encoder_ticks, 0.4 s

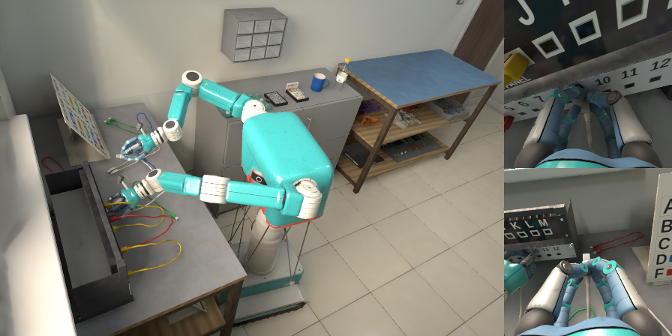R joints 90 66 -86 116 19 -58 -126, 627 -206 177, 93 13 -35, -18 -68 -71, 2, tips 0 -1 120, 6 0 123, 0 14 122, -16 0 122. L joints 105 4 -115 50 47 -64 -135, 710 8 81, 89 24 -38, 38 -85 37, 20, tips 0 7 121, 13 0 123, 0 -26 123, -14 0 120. Torso joints 295. Base. Camera 644 985 1164, -34 -68 -66, -93 32 14
3077,2798,1073,3368,2264,1392,610,2,0,-1,120,6,0,123,0,14,122,-16,0,122,3247,2092,739,2622,2588,1322,517,20,0,7,121,13,0,123,0,-26,123,-14,0,120,295,0,0,2048

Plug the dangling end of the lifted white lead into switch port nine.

3077,2798,1073,3368,2265,1392,610,0,0,12,111,-20,0,102,0,-11,105,11,0,104,3246,2092,738,2621,2588,1322,517,31,0,20,123,21,0,123,0,-24,123,-24,0,123,295,0,0,2048
